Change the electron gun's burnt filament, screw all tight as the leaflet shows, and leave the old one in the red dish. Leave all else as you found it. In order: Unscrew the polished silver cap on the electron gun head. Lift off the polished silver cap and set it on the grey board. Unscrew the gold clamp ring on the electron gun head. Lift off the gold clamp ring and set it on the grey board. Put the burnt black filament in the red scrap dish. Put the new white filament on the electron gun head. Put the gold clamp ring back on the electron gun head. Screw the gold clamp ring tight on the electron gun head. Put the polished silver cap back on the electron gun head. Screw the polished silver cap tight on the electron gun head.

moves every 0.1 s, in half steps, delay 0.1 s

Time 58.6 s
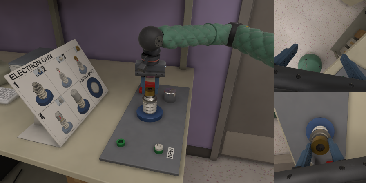C531 R509608437500600500400500505040e614569506 L428561297500600500490500600110e511557216

R503496499500384500500
R503496499500384500500
R504496497500384500500e490480502
R503496499500384500500
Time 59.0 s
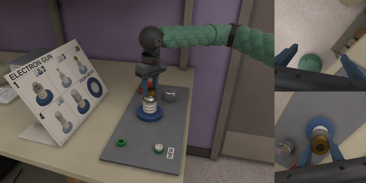C531 R509608437500600500429500430040e614569506 L428561297500600500490500600110e511557216

R503496499501404498500
R503496499500450500500
R503496499500486500500
hold
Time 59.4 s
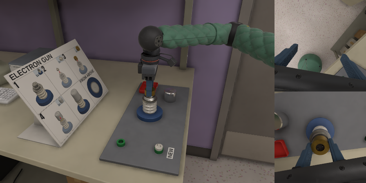C531 R509608437500600500483500401040e614568506 L428561297500600500490500600110e511557216

hold
R503496499500500500514
R503496499500500500512
hold
hold
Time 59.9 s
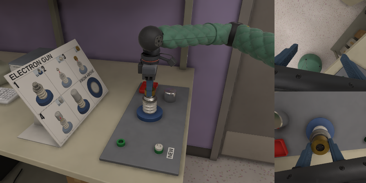C531 R509608437500600500484500401041e614568506 L428561297500600500490500600110e511557216

hold
hold
R502496496500526500500
R502496496500570500500
